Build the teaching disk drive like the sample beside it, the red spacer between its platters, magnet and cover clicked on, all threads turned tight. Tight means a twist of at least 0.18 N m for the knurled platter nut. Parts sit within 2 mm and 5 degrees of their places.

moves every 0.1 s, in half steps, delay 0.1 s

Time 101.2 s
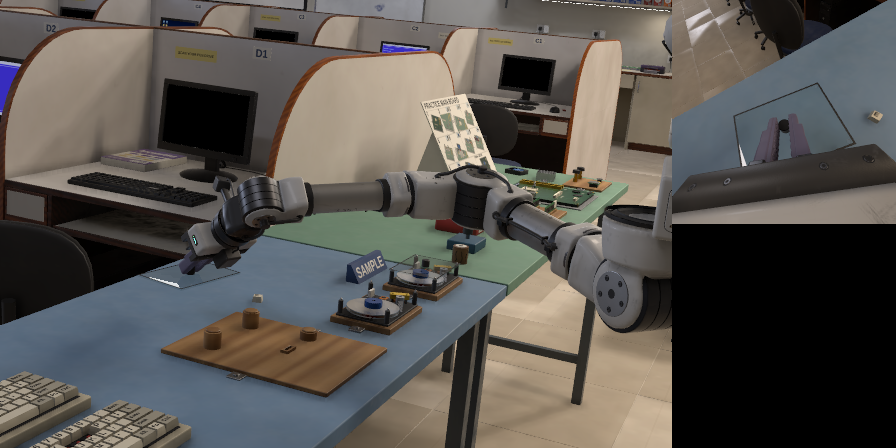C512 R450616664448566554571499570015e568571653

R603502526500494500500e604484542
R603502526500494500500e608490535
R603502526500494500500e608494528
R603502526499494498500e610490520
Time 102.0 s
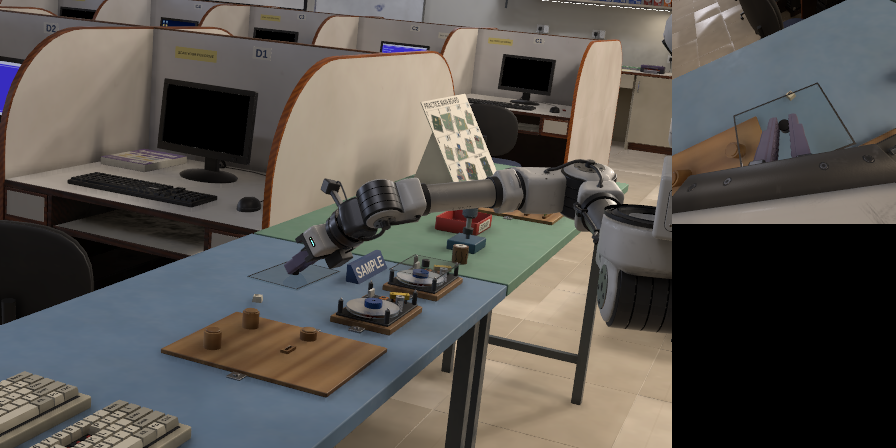C512 R495616675443566549564500576015e616567662

R603500526500494500500e615496480
R600500526499494498500e614500474
R597502525499494498500e607498466
R592504523500494500500e602494460
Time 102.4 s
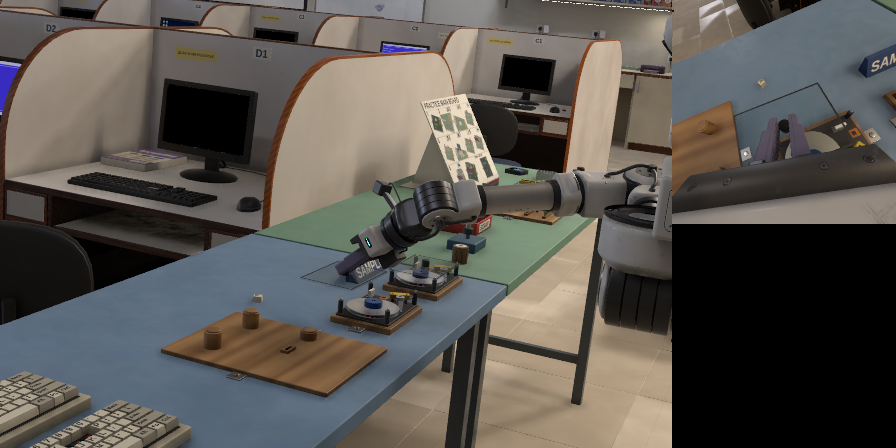C512 R517616680441566546561500579015e641567657

R570514518e574506469
R545522511500498500500e546514480
R522524506
R508518502
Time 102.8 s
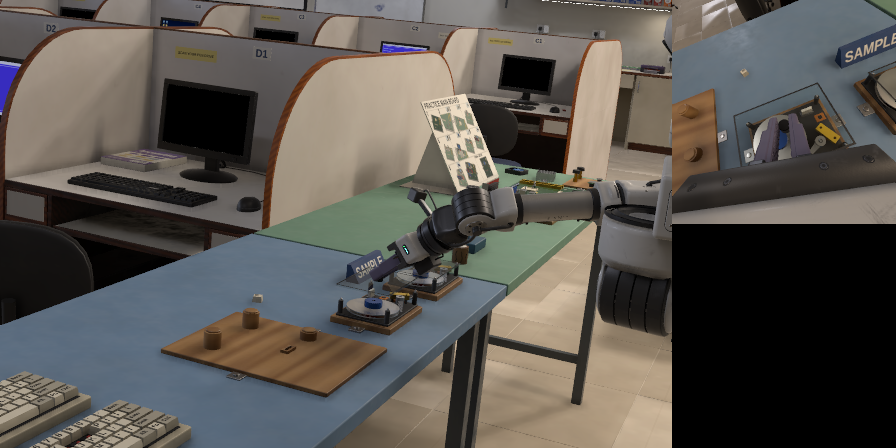C512 R528619683439566544559500581015e652569652

R501510502
hold
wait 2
R499502498
R500506500
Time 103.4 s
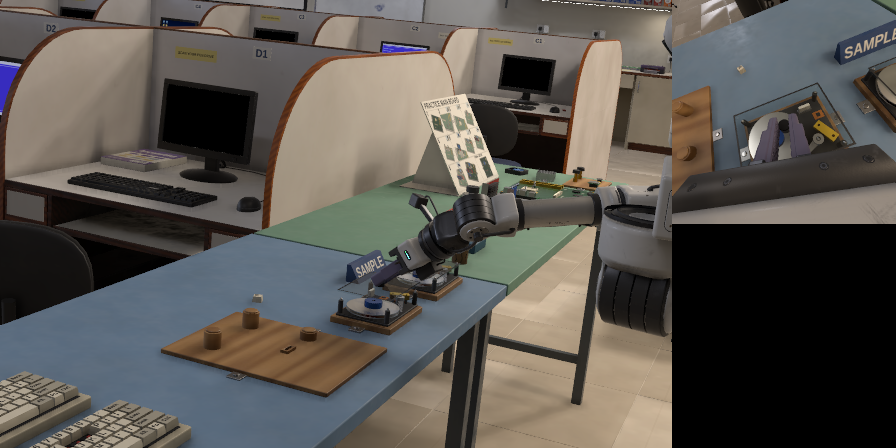C512 R528621683439566545559500581015e652570652

R500510500
R500510500500498500500
R500510500
R501510502
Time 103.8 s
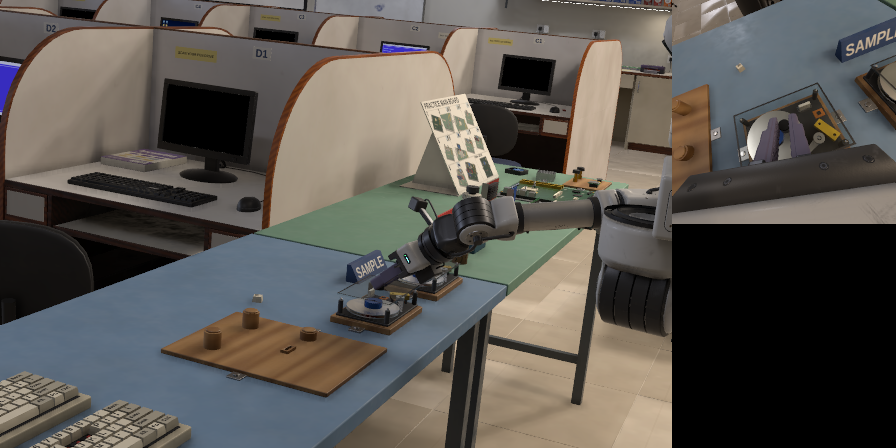C512 R528623683439566544558500581015e653572652

R500510500
R500510500
R500508500
R500500500
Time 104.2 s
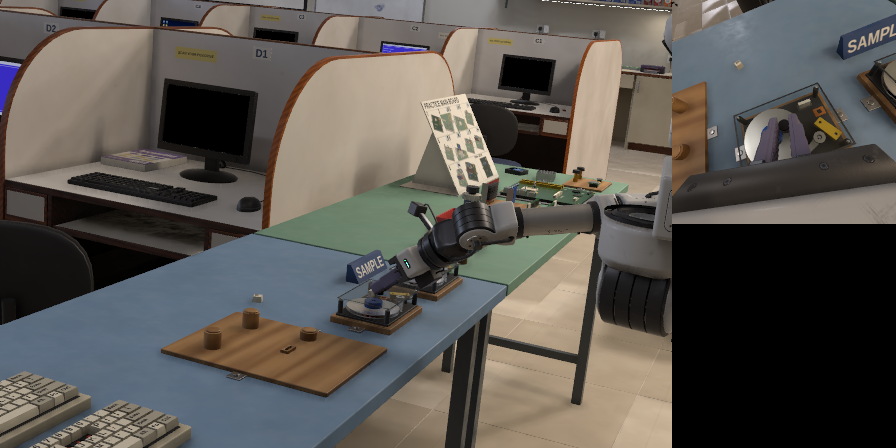C512 R528625683439566544558500581015e653573652

hold
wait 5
R500504500
R500508500
R500514500
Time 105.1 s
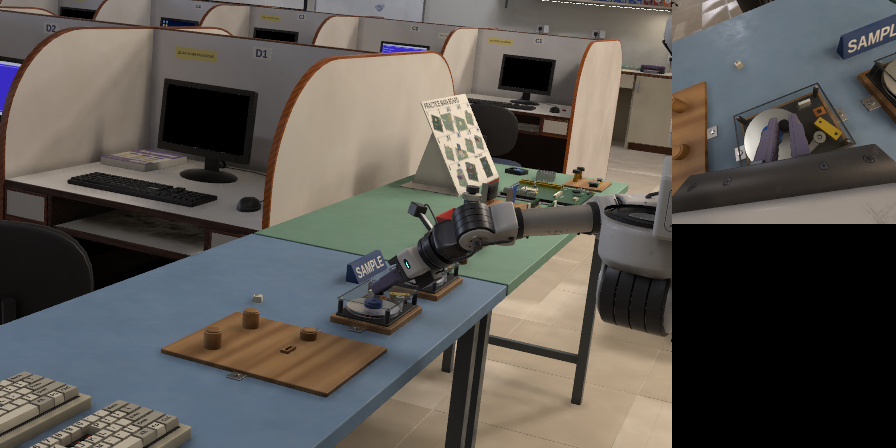C512 R528625683439566544558500581015e653573652

R500518500
R500522500
R500526500
R500532500
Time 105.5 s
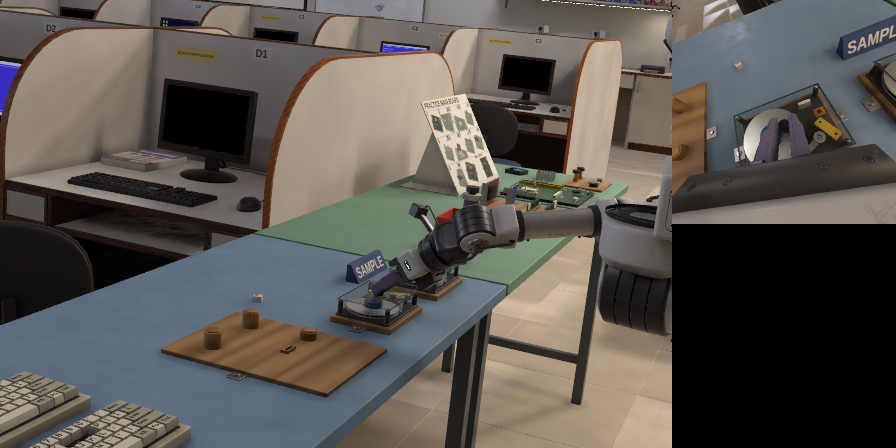C512 R528625683438564545558500581015e653575652

R500536500
R500542500
R497504502499500498500
hold
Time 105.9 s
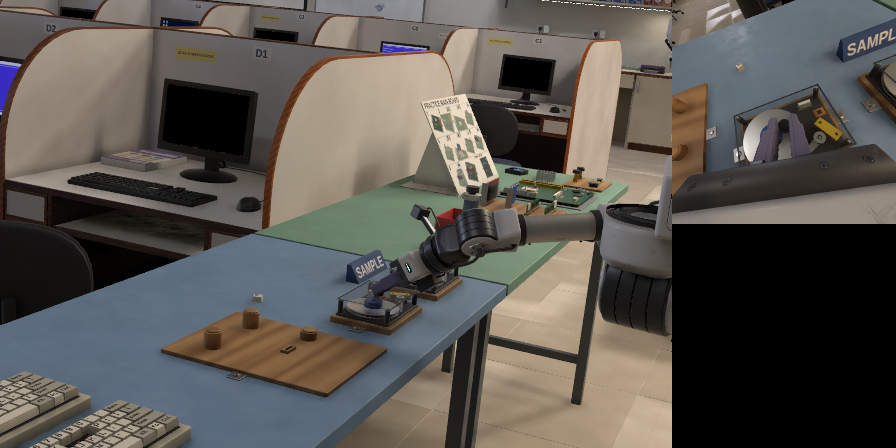C512 R528625683437563546558499581015e654577652

hold
hold
hold
hold
R498500501
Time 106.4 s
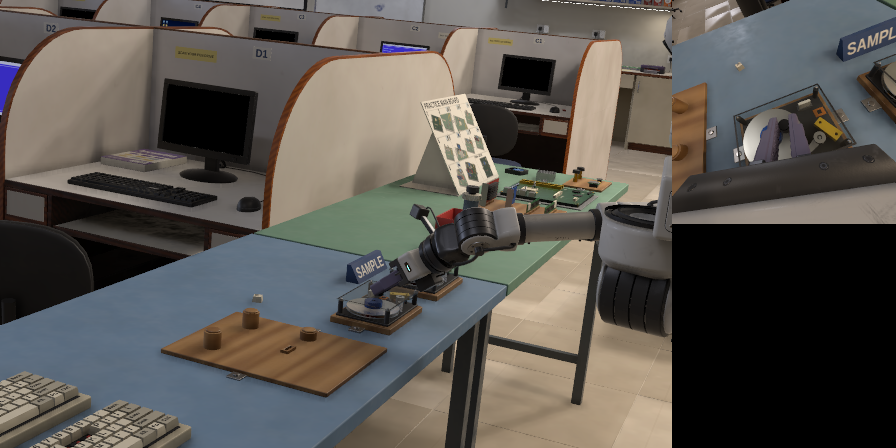C512 R528625683437563545558499581015e654576652

R498496501
hold
hold
R500500500
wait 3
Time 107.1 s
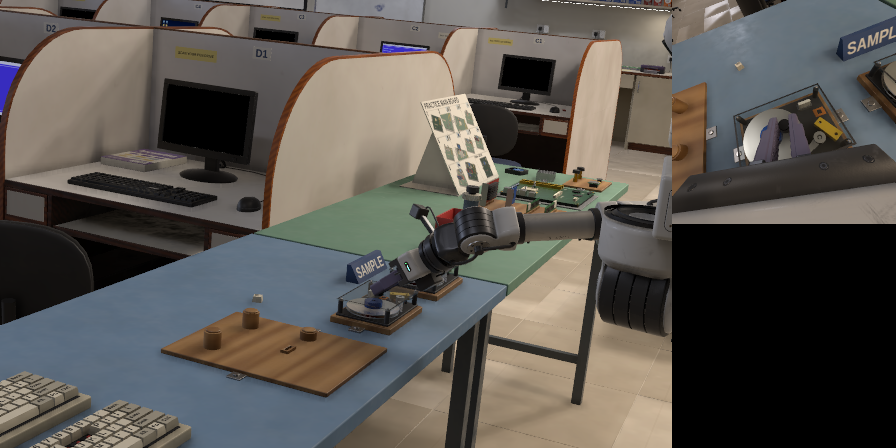C512 R528625683438564545558499581015e654576652

R500500500500500500511
hold
hold
hold
hold
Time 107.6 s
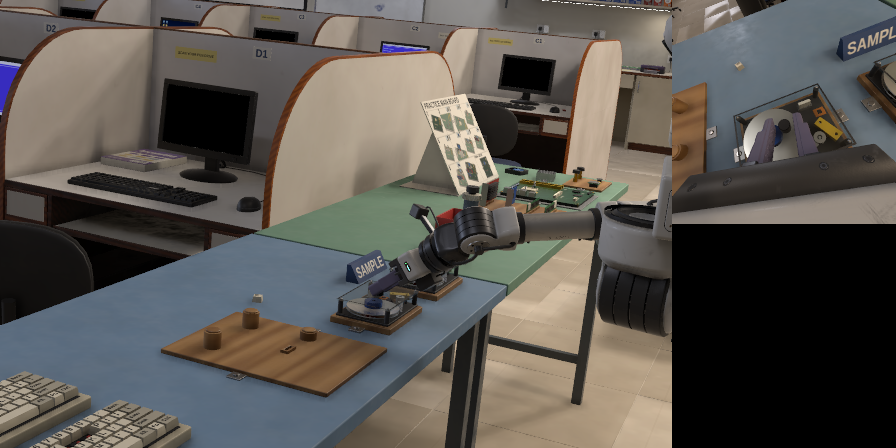C512 R528625683438564545558499581026e654576652

hold
R500480500500500500540
R501458497500500500540
R514442485499508498540
R530432469495516496540e512440481
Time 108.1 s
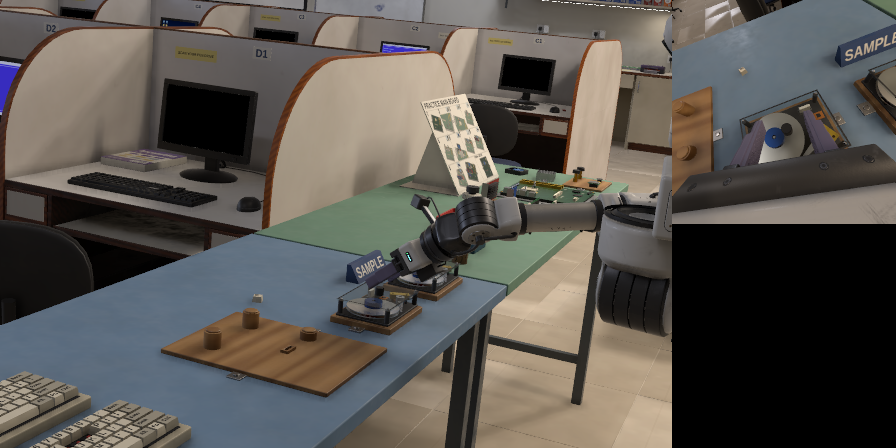C512 R529617682439564546560500580069e654571651

R543432455494524494540e512432477
R551442448494528494527e513436474
R543458455494524494500
R532470468495518496500
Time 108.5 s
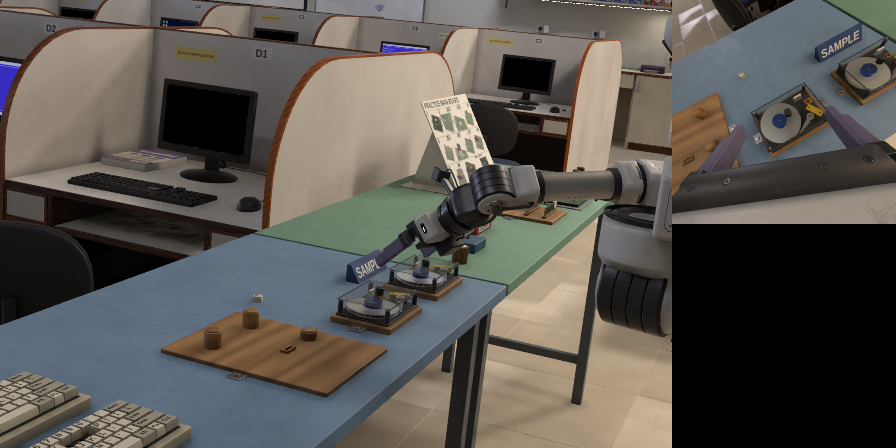C512 R539605672451569554574500568110e657558646

R520480479496510498500
R511488487496506498500
R506496494
hold
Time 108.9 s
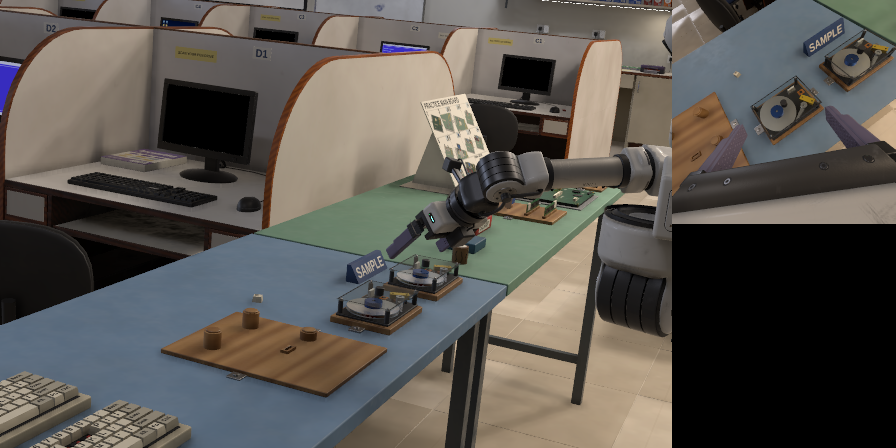C512 R542601668455571555577500563110e657554644

R500500500
hold
hold
hold
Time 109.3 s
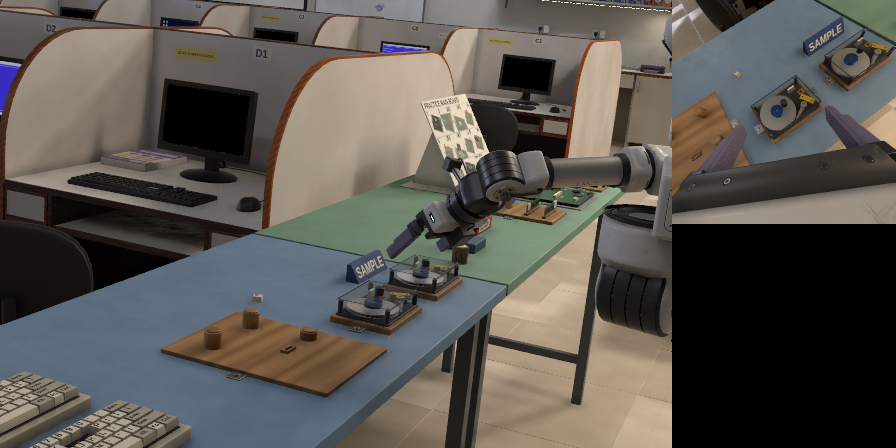C512 R542601668455571554577500563110e657554644

hold
hold
hold
hold
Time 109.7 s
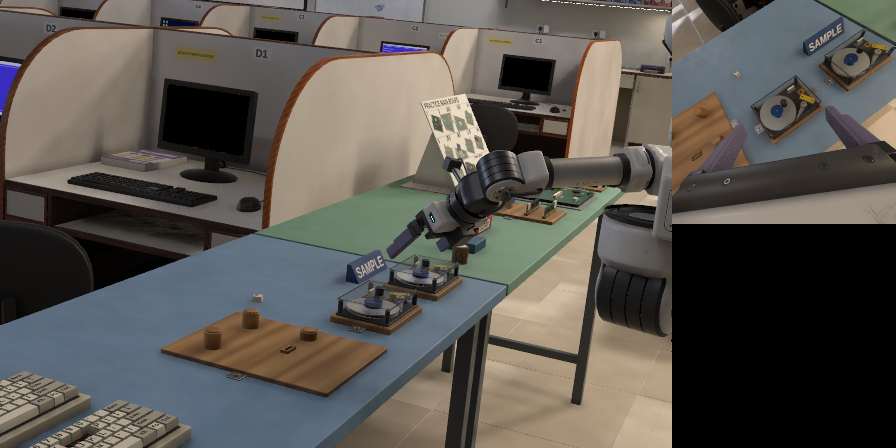C512 R542601668455571554577500563110e657554644

done
